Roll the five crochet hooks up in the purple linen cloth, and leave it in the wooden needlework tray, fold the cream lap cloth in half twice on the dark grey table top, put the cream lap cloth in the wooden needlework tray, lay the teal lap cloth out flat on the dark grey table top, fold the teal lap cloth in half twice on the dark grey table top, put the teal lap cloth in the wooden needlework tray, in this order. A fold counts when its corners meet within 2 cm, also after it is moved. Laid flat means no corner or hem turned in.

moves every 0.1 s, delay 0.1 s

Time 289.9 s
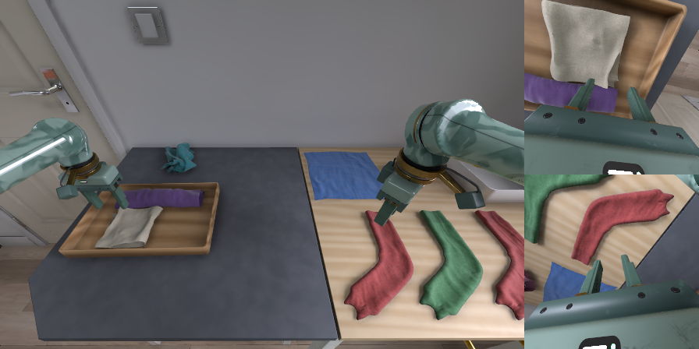C542 R568595317500600500422500438035e622550270 L399614346500600500400500502060e380558275 E500542

hold
L500500500500504500500
L499500499500508501496
L499499499500512501500
L499499499500515500495
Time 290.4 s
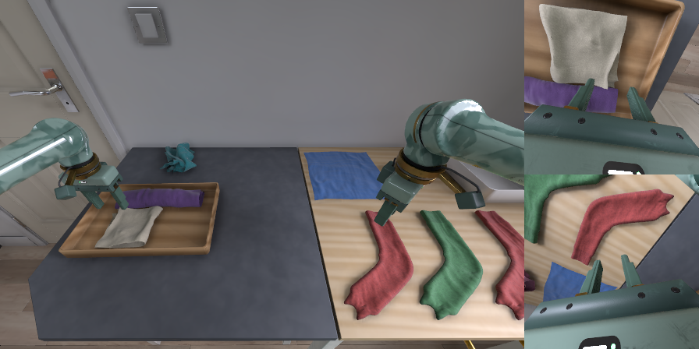C542 R568595317500600500422500438035e622550270 L399614345500600500400500508057e380558275 E500542

L500499499500517500500
L499500499500517500497
L499500499500517500500
L499500498500517500497
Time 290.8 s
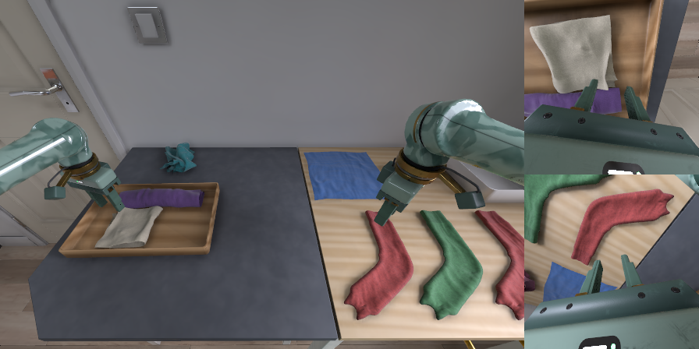C542 R568595317500600500422500438035e622550270 L398614345500600500405500532049e380559275 E500542

L500499498500517500500
L499499499500517500497
L499499499500518500500
L499499499500518500497
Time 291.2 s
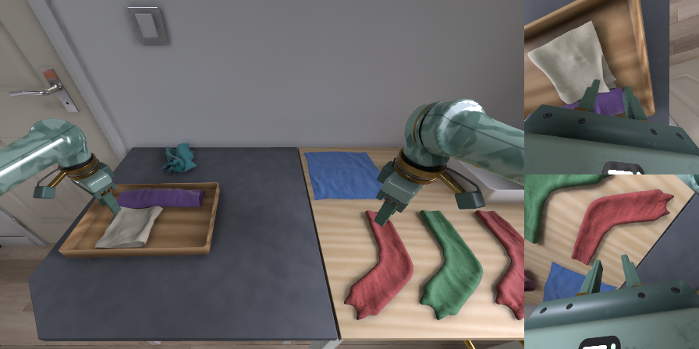C542 R568595317500600500422500438035e622550270 L398614345500600500416500555043e380559274 E500542

L499500499500517500500
L499500498500517500496
L499499498500517500500
L499499499501517500497
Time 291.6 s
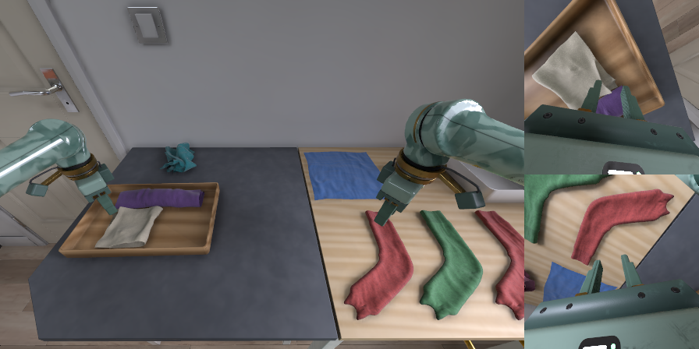C542 R568595317500600500422500438035e622550270 L398614344500600500434500575036e380560274 E500542

L499499499501517500500
L499499499500517500497
L499500499500517500500
L499501499500517500500
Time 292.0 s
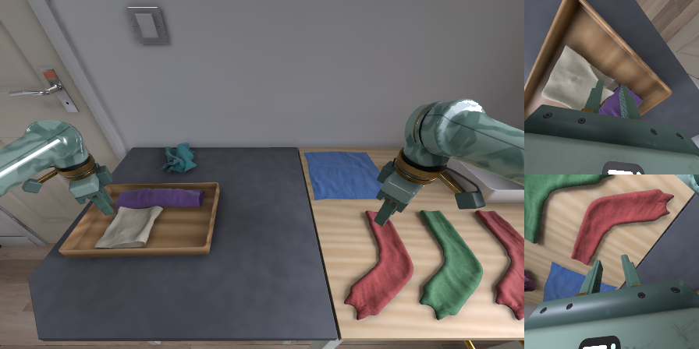C542 R568595317500600500422500438035e622550270 L397614344500600500455500589030e379561273 E500542

L499502498500517500500
L500503499500517500500
L500504499500517501500
L500505499500516501500
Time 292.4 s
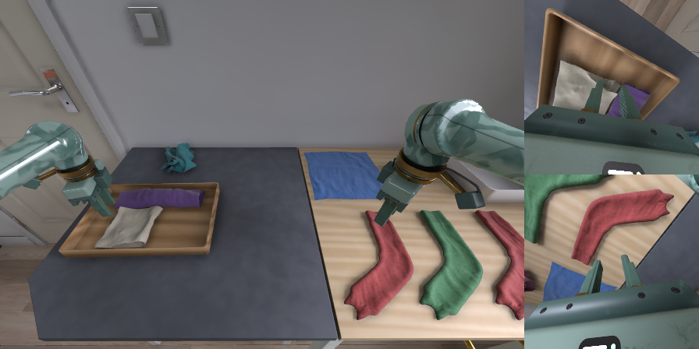C542 R568595317500600500422500438035e622550270 L397615344500600500480500598030e380562273 E500542

L500506499500514500500
L500504499500510500500
L500502500500505500500
hold
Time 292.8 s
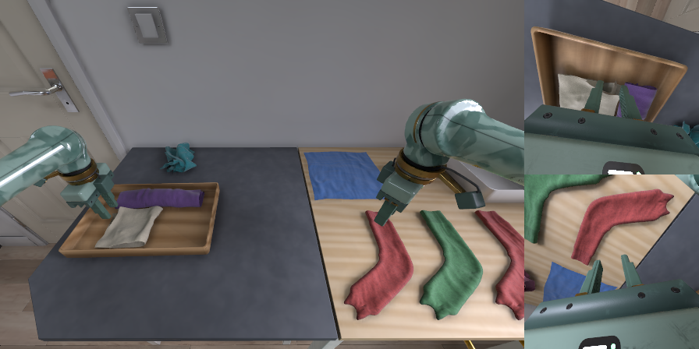C542 R568595317500600500422500438035e622550270 L397617343499600500500500600030e380563273 E500542

hold
hold
L501501499
L501502499
L500503499
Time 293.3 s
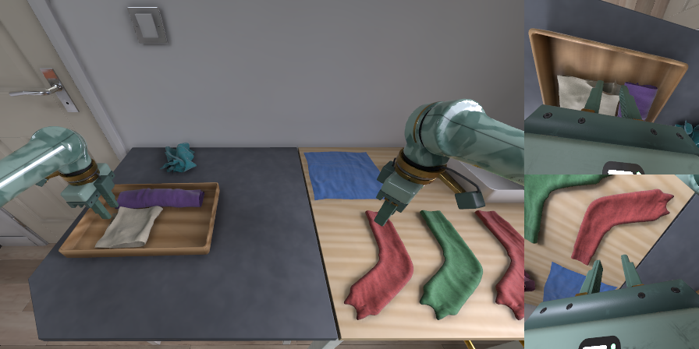C542 R568595317500600500422500438035e622550270 L397618344499600500501500600030e380564273 E500542

L500504499500501499500
L500505500
L500505500
L501505500
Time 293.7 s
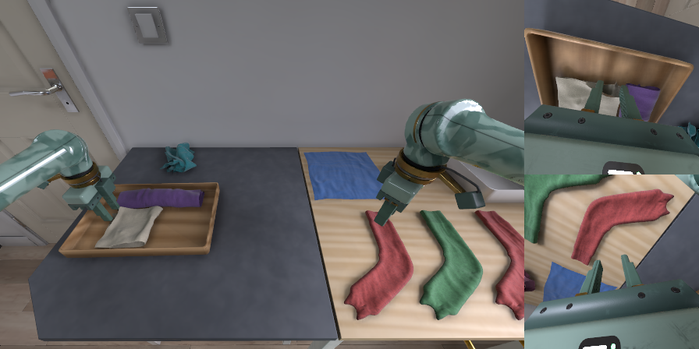C542 R568595317500600500422500438035e622550270 L397620344500600500502500600030e381565273 E500542

L501505499
L500504499
L500503499501500500497
L500501499501500500496
